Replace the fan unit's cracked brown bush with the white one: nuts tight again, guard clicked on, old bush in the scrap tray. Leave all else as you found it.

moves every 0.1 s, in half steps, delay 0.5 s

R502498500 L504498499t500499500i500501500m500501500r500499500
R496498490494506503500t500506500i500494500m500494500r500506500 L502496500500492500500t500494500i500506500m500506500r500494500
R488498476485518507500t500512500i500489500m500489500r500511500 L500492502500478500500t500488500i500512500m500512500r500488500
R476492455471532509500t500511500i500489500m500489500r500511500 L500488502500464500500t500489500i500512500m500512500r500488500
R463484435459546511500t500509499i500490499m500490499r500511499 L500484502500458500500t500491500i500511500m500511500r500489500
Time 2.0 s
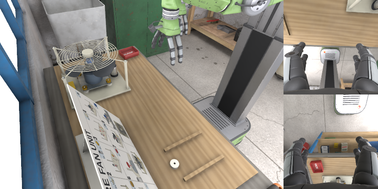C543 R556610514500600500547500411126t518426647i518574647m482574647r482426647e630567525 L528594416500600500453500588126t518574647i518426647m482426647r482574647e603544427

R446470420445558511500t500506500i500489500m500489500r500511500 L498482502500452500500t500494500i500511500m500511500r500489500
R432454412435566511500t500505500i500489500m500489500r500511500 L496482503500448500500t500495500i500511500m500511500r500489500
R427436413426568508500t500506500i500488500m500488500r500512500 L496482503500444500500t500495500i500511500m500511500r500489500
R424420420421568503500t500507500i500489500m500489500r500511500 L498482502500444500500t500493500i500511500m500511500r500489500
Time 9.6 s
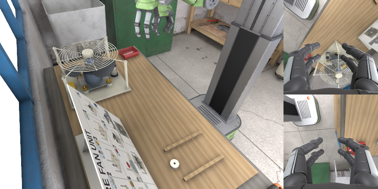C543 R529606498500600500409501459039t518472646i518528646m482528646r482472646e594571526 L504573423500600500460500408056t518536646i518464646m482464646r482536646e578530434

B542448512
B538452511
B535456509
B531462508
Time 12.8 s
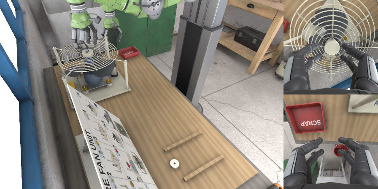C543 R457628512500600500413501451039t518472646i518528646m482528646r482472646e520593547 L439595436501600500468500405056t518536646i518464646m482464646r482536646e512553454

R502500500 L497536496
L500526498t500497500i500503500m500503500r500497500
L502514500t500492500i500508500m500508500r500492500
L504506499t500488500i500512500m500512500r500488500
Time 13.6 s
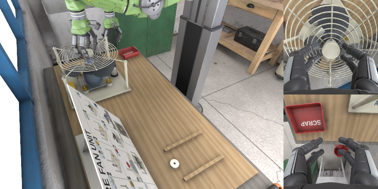C543 R457629512500600500413501451039t518472646i518528646m482528646r482472646e520593547 L438602436501600500468500405055t518536646i518464646m482464646r482536646e512553454

Lt500464481i500549468m500549469r500452469
Lt499468484i500546473m500545473r500455473
L504496499500498500500t499471486i500543475m500543476r500458476
L504494499t499472487i500541477m500541478r500460478
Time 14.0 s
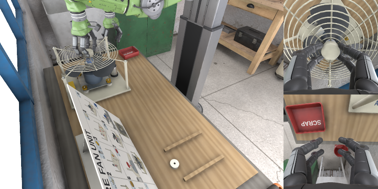C543 R457628512500600500413500451039t518472646i518528646m482528646r482472646e520593547 L438603436500600500468500405034t518525645i518475645m482475645r482525645e512554454

L504490499t499473488i500540479m500539479r500461480
L504486499t499474489i500539480m500538481r500462481
L504482499t499475489i500538481r500463482
L504476499m500537481r500464482
L504472501t499476490i500537482m500536482r500465483
L506472501t499477490i500535483m500535483r500466483
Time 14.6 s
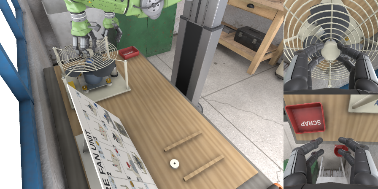C543 R457629512500600500413501451039t518472646i518528646m482528646r482472646e520593547 L438603435501600500468500405029t519522645i518477645m482477645r482522645e512554454

L506486501t499478491i500534484m500534484r500467484
L504488499m500533485r500468485
Li500533485
L504492499m500532485
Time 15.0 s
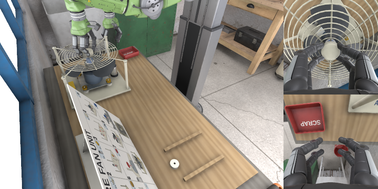C543 R457629512501600500413501451039t518472646i518528646m482528646r482472646e520593547 L438601435500600500469500405030t519522645i518477645m482477645r482522645e512554454

hold
hold
hold
Lt500479492m500532486r500469486
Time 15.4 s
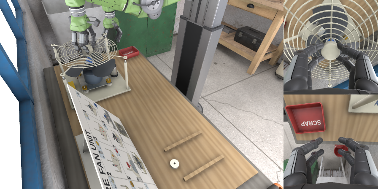C543 R457629512500600500413501451039t518472646i518528646m482528646r482472646e520593547 L438598435500600500469500405030t519523645i518476645m482477645r482522645e511552453

R487498492 L510488498
R460498476e458488477 L517470493e502502498
R435488462 L533466480500498500500i500532486m500531486
R419472455 L555478466500496500500
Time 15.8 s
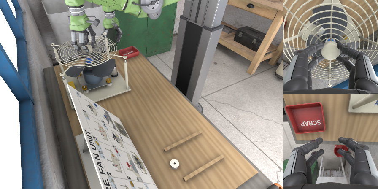C543 R457629512500600500413501451039t518472646i518528646m482528646r482472646e520593547 L438597435501600500469500405030t519523645i518476645m482477645r482522645e511552453

R424454456 L575492453500496500500i500531486r500470486
R443438463 L586496447500496500500
R458430468 L594496446502494498500t499480492m500530487
R470428456 L604496442502494498500
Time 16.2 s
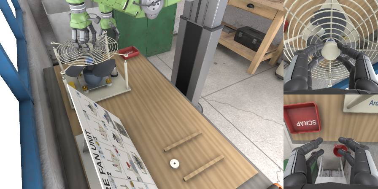C543 R453629510501600500413501451039t518473646i518528646m482528646r482472646e517592545 L439595435500600500469500405030t519523645i518477645m482477645r482523645e512552453

R479434435 L611498437500494498500
R493454410 L614500432500492498500
R506476393 L612500429502492498500
R515490382 L612500429502492498500
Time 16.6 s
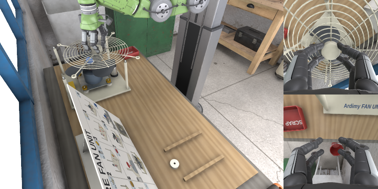C543 R437619501501600501413501451039t518472646i518528646m482528646r482472646e501584536 L454593425499600500472500404030t519522645i518476645m482477645r482523645e521558450

R518492377 L614502430500494498500
R520492377 L612514432500494498500e570478494
R522492377 L607530435500494498500
R522492377 L590558446500494498500
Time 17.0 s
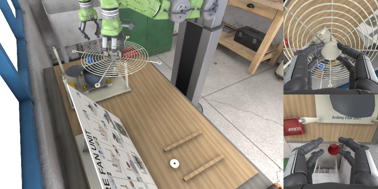C543 R433608485501600501413501451039t518473646i518528646m482528646r482472646e493573528 L476592412499600500477500403030t519523645i518476645m482477645r482523645e538558446

R520492379 L572588459500494498500
R515494398 L545612476
R511496421 L522622488
R509510456e500472476 L508624499e509562507
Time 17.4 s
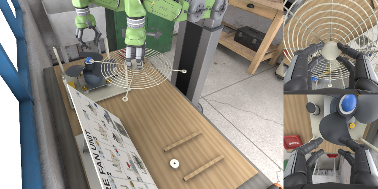C543 R436607459501600502413502451039t518473646i518528646m482528646r482472646e488570512 L499595397499600501482501402030t519523645i518476645m482477645r482523645e553557444

R505520483e501492492 L503620504e505556507
R502520502 L501604508
L501582506
L501556504
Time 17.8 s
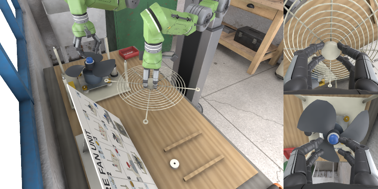C543 R439605436501600502413502451039t518473646i518528646m482528646r482472646e486560496 L512615389500600501485501401030t519523645i518476645m482477645r482523645e562567444

L500538502t499483494i500525490m500525490r500475490
L500518502t500494498i500510497m500510497r500490497
L498504502t500501500i500500501m500499500r500501500
L501500504t500501500i500499500
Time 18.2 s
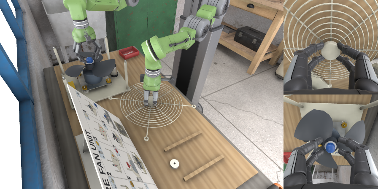C543 R440609431501600501413501451039t518472646i518528646m482528646r482472646e486557492 L512639388501600501485501401030t519523645i518476645m482477645r482523645e564579445

Lt500501500i500499500m500499500r500501500
Lt500502500i500498500m500498500r500501500
Lt500505500i500495500m500495500r500505500
Lt499513501i500487501m500487501r500514501
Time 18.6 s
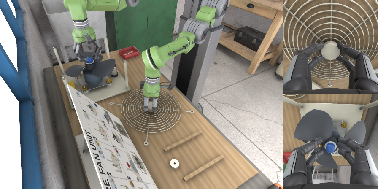C543 R440609431500600500413501451039t518472646i518528646m482528646r482472646e486557492 L512646388500600501485501401032t519523645i518476645m482476645r482523645e564583446

L500496502t499515501i500484501m500487501r500517501
L500488502t499514501i500484501m500489501r500517501
L500480502t500504500i500491500m500495500r500513500
L501472504t500499500i500500499m500499500r500502500
L501466504t500497500i500504500r500496500
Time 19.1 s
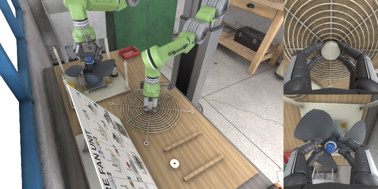C543 R440609431500600500413501451039t518472646i518528646m482528646r482472646e486557492 L512646388500600501485501401037t519527645i518473646m482473646r482526645e564583446

L503470504
L502476502r500496500
L500486502
hold
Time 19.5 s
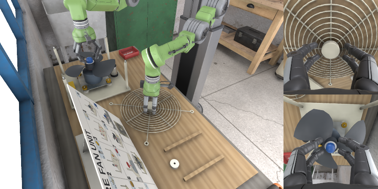C543 R440609431500600500413501451039t518472646i518528646m482528646r482472646e486557492 L512644388500600501485501401069t518542647i518457647m482460647r482544646e564582446

hold
hold
hold
hold
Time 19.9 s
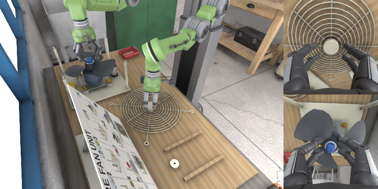C543 R440609431500600500413501451039t518472646i518528646m482528646r482472646e486557492 L512639389500600501485501401063t518539647i518460647m482460647r482541646e564580446

R501498506 L501498504
L499498504
R501498506
hold
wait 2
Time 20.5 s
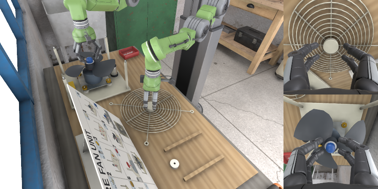C543 R440609431500600500413501451039t518472646i518528646m482528646r482472646e486557492 L512638388500600501485501401063t518539647i518461647m482460647r482539646e564580446

R501506504500512500500
R501514504500524500500
R499518504500528500500
R498516502500526500500t500502500i500497500m500497500r500502500
R498512502500516500500t500508500i500492500m500492500r500508500
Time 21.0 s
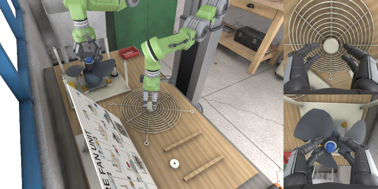C543 R440609432500600500413501451039t518472646i518528646m482528646r482472646e486557493 L512638389500600501485501401063t518539647i518461647m482460647r482539646e564580446

R501504504498506500500t500512500i500488500m500488500r500512500
Rt500505499i500493498m500493498r500508498
Rt500515494i500476490m500476490r500525490
R503500504t500526485i500462476m500458475r500542475
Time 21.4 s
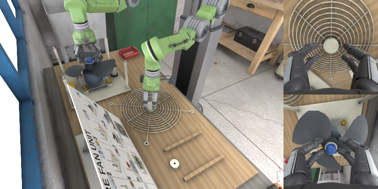C543 R440611432501600501407501463039t518473646i518528646m482528646r482472646e486558493 L512638389500600501485501401063t518539647i518461647m482460647r482539646e564580446

R503498504500492500500t500531480i500458469m500450464r500550464
R507496507500452500500t500521486i500472479m500451466r500548466
R514496512500406500500t500515490i500480487m500457473r500542473
R515496516500382502500t500508494i500488493m500465481r500535481
